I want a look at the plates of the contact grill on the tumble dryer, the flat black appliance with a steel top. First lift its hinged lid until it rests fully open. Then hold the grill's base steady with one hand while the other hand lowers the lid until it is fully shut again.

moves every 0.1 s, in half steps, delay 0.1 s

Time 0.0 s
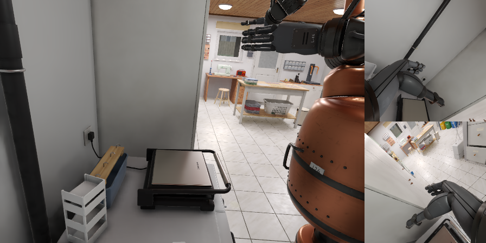C519 R571478494423528558563544564080t513490603i518589604m503590605r489590602e651414464 L551490378483505598598491517081t513510603i518411604m503411605r489410602e618423320

hold
R500502500 L500502500
R500510500e500512500 L500510500e500512500
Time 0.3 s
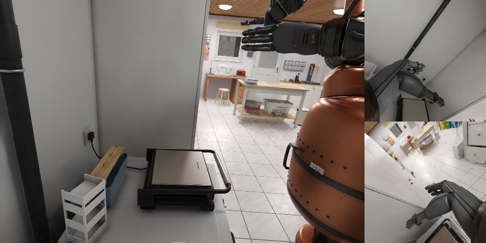C519 R571478494423528558563544564080t513490603i518589604m503590605r489590602e651414464 L551490378483505598598491517081t513510603i518411604m503411605r489410602e618423320

R500522500e502524499 L500522500e503522501
R500532500e503536501 L500532500e503534501
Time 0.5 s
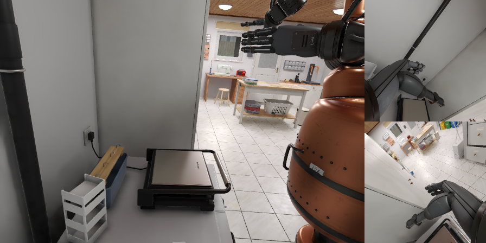C519 R571481494423528558563544564080t513490603i518589604m503590605r489590602e651417464 L550492378483505598598491517081t513510603i518411604m503411605r489410602e618425320

R500540500e500540500 L500540500e500540500
R503550501e496544501 L500550500e492548498
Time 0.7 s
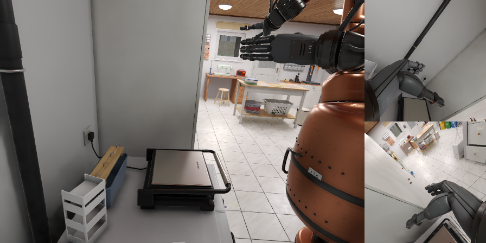C519 R571485494423528558563544564080t513490603i518589604m503590605r489590602e650421464 L550497378483505598598491517081t513510603i518411604m503411605r489410602e617430320

R502552499e494542502 L501552502e489548498
R500546500e496540501 L500546500e494544499
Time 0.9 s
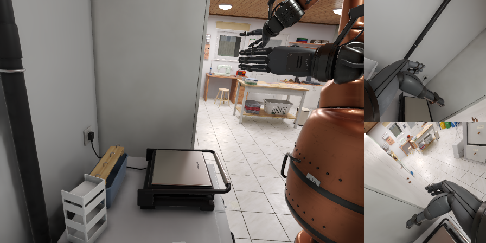C519 R571491494423528558563544563080t513490603i518589604m503590605r489590602e650426464 L551502378483504598598491517081t513510603i518411604m503411605r489410602e616435320

R500542500e498540501 L500542500e500542500
R500540500e500542500 L502540499e500540500
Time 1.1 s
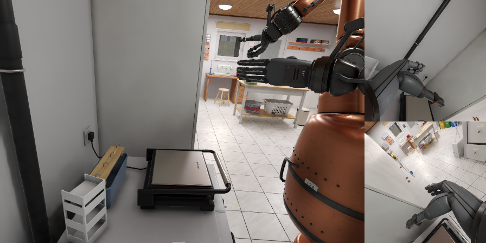C519 R571494494423528558563544564080t513490603i518589604m503590605r489590602e650428464 L550506378483504598598491517081t513510603i518411604m503411605r489410602e616437320

R500540500e500542500 L502540499e500542500
R500540500e502542499 L500538500e503540501
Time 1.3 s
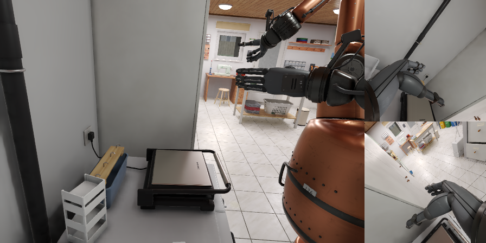C519 R571499494423528558563544564080t513490603i518589604m503590605r489590602e650432464 L551510378483504598598491517081t513510603i518411604m503411605r489410602e616442320

R500540500e502542499 L500540500e503542501
R500540500e500542500 L500542500e500542500
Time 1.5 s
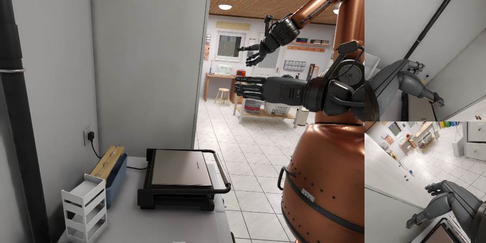C519 R571503494423528558563544564080t513490603i518589604m503590605r489590602e649437464 L550515378483504598598491517081t513510603i518411604m503411605r489410602e616446320

R500542500e498542501 L500544500e497544499
R500542500e500542500 L500542500e500542500
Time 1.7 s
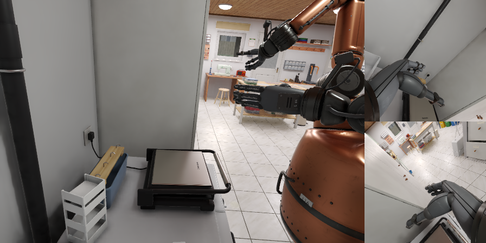C519 R571509494423528558563544564080t513490603i518589604m503590605r489590602e649444464 L550521378483504598598491517081t513510603i518411604m503411605r489410602e616453320

R500542500e502542499 L500540500e503540501
R501542502e502544499 L501542502e503542501
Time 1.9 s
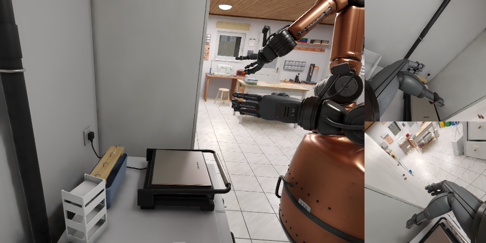C519 R571514494423528558563544564080t513490603i518589604m503590605r489590602e649448464 L550525378483504598598491517081t513510603i518411604m503411605r489410602e616458320

R503540501e503544501 L501540502e503542501
R502542499e501544502 L502542499e502542499
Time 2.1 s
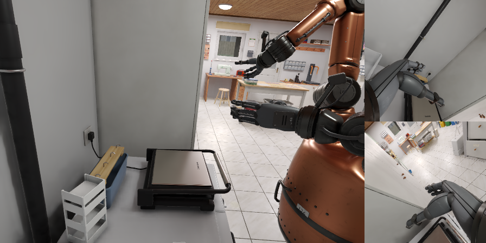C519 R571517494423528558563544564080t513490603i518589604m503590605r489590602e650451464 L551529378483505598598491517081t513510603i518411604m503411605r489410602e616460320

R500542500e500542500 L502540499e500542500
R500540500e502542499 L500540500e503540501
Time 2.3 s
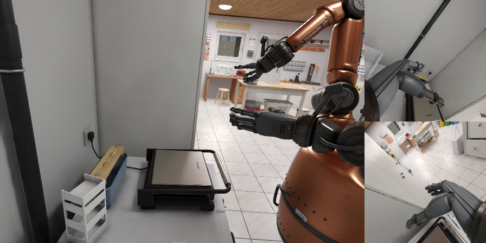C519 R571522494423528558563544564080t513490603i518589604m503590605r489590602e650455464 L551533378483504598598491517081t513510603i518411604m503411605r489410602e616464320

R500532500e508542497 L500532500e509538503
R500520500e509534499 L500522500e512528504
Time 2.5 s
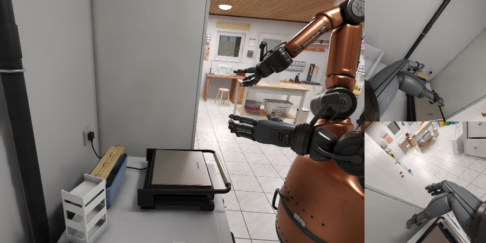C519 R571526494423528558563544564080t513490603i518589604m503590605r489590602e650460464 L551538378483505598598491517081t513510603i518411604m503411605r489410602e616469320

R500510500e504518499 Le506514501
hold
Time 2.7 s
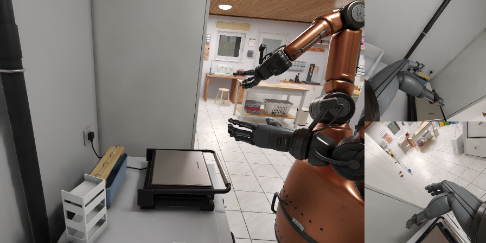C519 R571528494423528558563544564080t513490603i518589604m503590605r489590602e651465464 L551539378483504598598491517081t513510603i518411604m503411605r489410602e618473321

hold
L500502500
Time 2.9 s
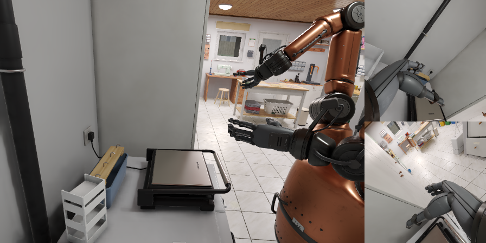C519 R571528494423528558563544564080t513490603i518589604m503590605r489590602e651464464 L551539378483504598598491517081t513510603i518411604m503411605r489410602e618472321

hold
R503500501
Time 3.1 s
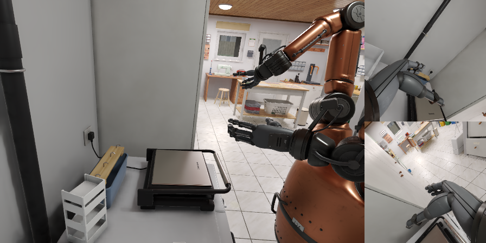C519 R571528494423528558563544564080t513490603i518589604m503590605r489590602e651464464 L550539378483505598598491517081t513510603i518411604m503411605r489410602e618472320

R503502501
R500508500497500502500
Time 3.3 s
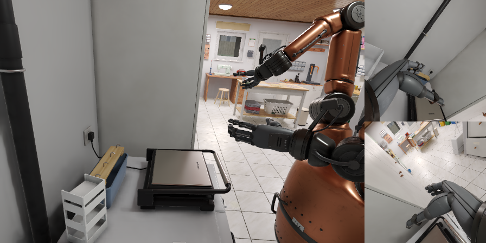C519 R571528494423528558563544564080t513490603i518589604m503590605r489590602e651464464 L551539378483505598598491517081t513510603i518411604m503411605r489410602e618473320

R494518499491500504500
R490530500485502506500
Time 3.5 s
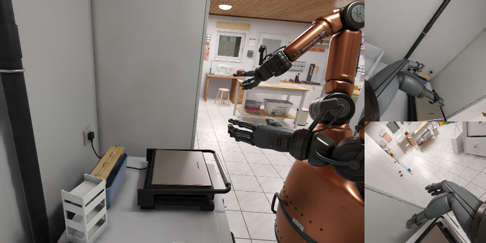C519 R571530493423528557563547562080t513490603i518589604m503590605r489590602e650464464 L551539378483504598598491517081t513510603i518411604m503411605r489410602e618473320

R489542498478504508500
R488554496472504509500
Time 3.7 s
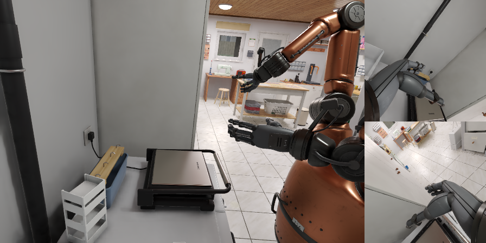C519 R570534493423531556562553557080t513490603i518589604m503590605r489590602e648464465 L551539378483505598598491517081t513510603i518411604m503411605r489410602e618473320

R488564494467508513500
R489574491461510514500
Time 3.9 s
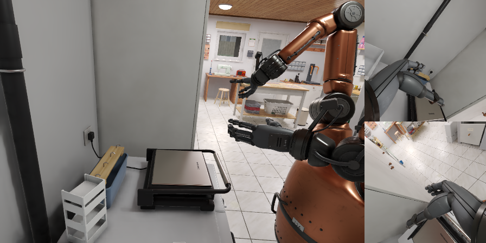C519 R569539493422533554561560552080t513490603i518589604m503590605r489590602e647464465 L551539378483505598598491517081t513510603i518411604m503411605r489410602e618473320

R491580487455514516500
R492586481449520518500
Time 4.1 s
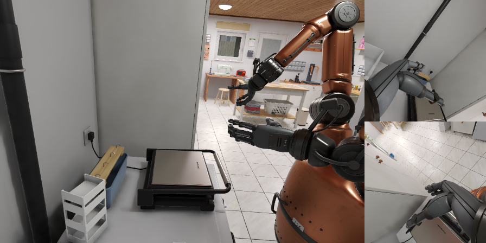C519 R567548492423537552560570539080t513490603i518589604m503590605r489590602e643465466 L551539378483505598598491517081t513510603i518411604m503411605r489410602e618473320

R494590477445526519500
R496594473440530519500
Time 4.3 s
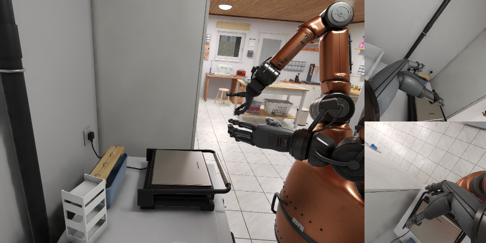C519 R567557489425541551557580519080t513490603i518589604m503590605r489590602e640465467 L551539378483505598598491517081t513510603i518411604m503411605r489410602e618473320

R500592468438536519500
R504590463436542517500
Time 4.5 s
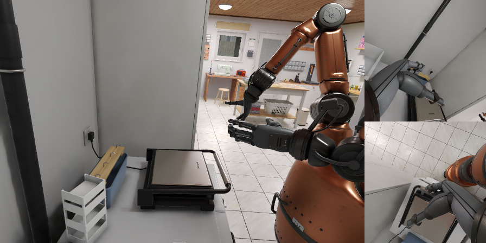C519 R566568486428548550552585494080t513490603i518589604m503590605r489590602e635466469 L551539378483505598598491517081t513510603i518411604m503411605r489410602e618473320

R503586459434550516500
R505580458431554516500
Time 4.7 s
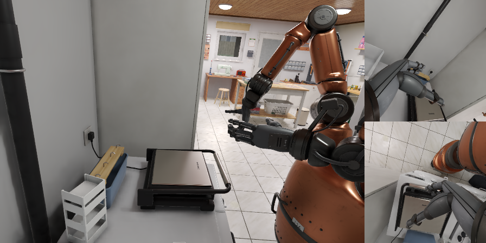C519 R567580481435558549540581458080t513490603i518589604m503590605r489590602e627469472 L551539378483505598598491517081t513510603i518411604m503411605r489410602e618473320

R505570458431560516500
R503562459431564513500
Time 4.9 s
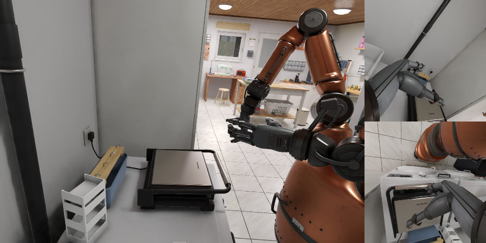C519 R568586478440564548528573437080t513490603i518589604m503590605r489590602e624470474 L551539378483505598598491517081t513510603i518411604m503411605r489410602e618473320

R503554462430566512500e450530522
R499546467430568512500e451534524
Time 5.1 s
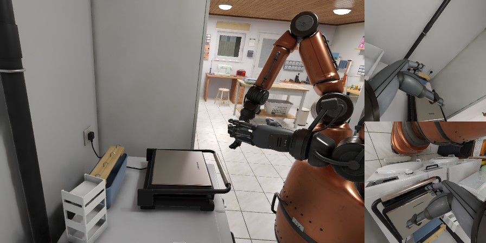C519 R568593473449574543507554416080t513490603i518589604m503590605r489590602e620473476 L551539378483505598598491517081t513510603i518411604m503411605r489410602e618473320

R498534472431568509500e457536525
R496524483432568508500e459536526
